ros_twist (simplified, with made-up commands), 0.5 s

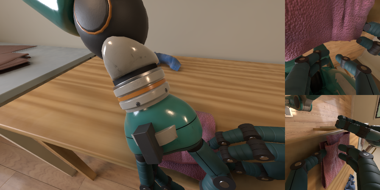R 287 -96 41, 1 82 -58, -1 58 82, 27, tips 0 -23 146, 12 21 147, -12 21 147. L 223 -37 35, -36 -51 -78, 10 -86 51, 14, tips 0 16 145, 12 -15 146, -12 -15 146. Base. Head 14 39. Camera 191 21 229, 75 19 -63, 25 -97 0

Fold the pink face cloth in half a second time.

right_twist: {linear: {x: 0.000, y: -0.007, z: -0.004}, angular: {x: 0.00, y: 0.00, z: 0.00}}
right_gripper: {position: 0.013}
right_thumb: {thumb_x: 0.000, thumb_y: 0.017, thumb_z: -0.001}
right_index: {index_x: 0.000, index_y: -0.020, index_z: 0.000}
right_middle: {middle_x: 0.000, middle_y: -0.016, middle_z: 0.000}
left_twist: {linear: {x: 0.000, y: 0.000, z: 0.000}, angular: {x: 0.00, y: 0.00, z: 0.00}}
left_gripper: {position: 0.014}
left_thumb: {thumb_x: 0.000, thumb_y: 0.000, thumb_z: 0.000}
left_index: {index_x: 0.000, index_y: 0.000, index_z: 0.000}
left_middle: {middle_x: 0.000, middle_y: 0.000, middle_z: 0.000}
cmd_vel: {linear: {x: 0.000, y: 0.000}, angular: {z: 0.000}}
head: {pan: 0.00, tilt: 0.00}
